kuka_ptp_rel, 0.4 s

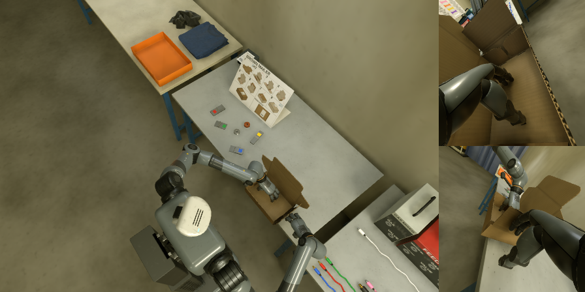R joints 3 49 -8 114 90 -67 -51, 485 -212 908, 8 24 -97, 30 92 25, 65, tips 17 3 124, 27 85 125, 6 84 125, -16 84 121. L joints 40 42 -62 99 66 -46 -20, 522 16 818, 1 -1 -100, -27 96 -1, 84, tips 16 4 124, 28 -96 125, 6 -97 124, -17 -97 121. Torso joints 700. Base. Camera 24 -288 2438, 26 39 -88, 80 -59 -3

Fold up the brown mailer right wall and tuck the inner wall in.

R: PTP_REL {A1 5.55, A2 -4.58, A3 -0.67, A4 -7.54, A5 7.51, A6 -3.34, A7 -9.20}
R: GRIP(41.7)
R: SET_thumb({thumb_x 0.2, thumb_y 12.7, thumb_z 0.2})
R: SET_index({index_x -0.3, index_y -6.0, index_z -0.2})
R: SET_middle({middle_x 0.0, middle_y -4.3, middle_z 0.0})
R: SET_ring({ring_x 0.0, ring_y -3.2, ring_z 0.0})
L: PTP_REL {A1 -0.02, A2 0.02, A3 0.00, A4 0.08, A5 -0.08, A6 -0.01, A7 0.07}
L: GRIP(81.1)
L: SET_thumb({thumb_x 0.5, thumb_y -1.0, thumb_z -0.2})
L: SET_middle({middle_x 0.0, middle_y 1.0, middle_z -0.1})
